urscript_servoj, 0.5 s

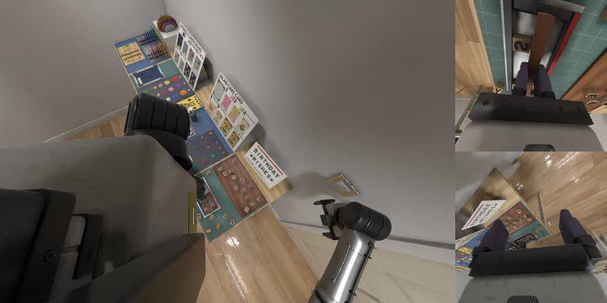R joints 48 6 -56 85 43 -107 58, 517 8 1169, 0 0 -100, 0 -100 0, 94. L joints -36 28 -42 107 -7 -62 -12, 24 173 870, 0 0 -100, 90 43 0, 15. Torso joints 731. Base. Head 85 68. Camera 165 57 1775, 3 37 -93, 100 -9 0
servoj([0.8335, 0.1099, -0.9775, 1.4750, 0.7527, -1.8621, 1.0075]) # right
rq_move(0) # right
servoj([-0.6296, 0.4914, -0.7338, 1.8588, -0.1267, -1.0888, -0.2112]) # left
rq_move(214) # left
set_torso([0.731])
set_base([0.000, 0.000, 0.0000])
set_head([1.4838, 1.1856])

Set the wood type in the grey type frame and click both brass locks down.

servoj([-0.6172, 0.4826, -0.7357, 1.8185, -0.1242, -1.0624, -0.2122]) # left
rq_move(228) # left
